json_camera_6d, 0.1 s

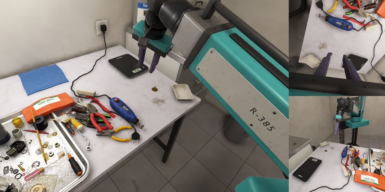R 9 -119 652, -13 45 88, -81 -56 17, 42. Camera 588, 9 -73 -68
{"arm": {"position": [0.009, -0.119, 0.652], "rotation": [-0.572, 0.693, -0.438, -0.810, -0.562, 0.168], "gripper": 0.042}}

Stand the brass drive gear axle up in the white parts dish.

{"arm": {"position": [0.019, -0.120, 0.682], "rotation": [-0.743, 0.539, -0.397, -0.656, -0.706, 0.269], "gripper": 0.042}}
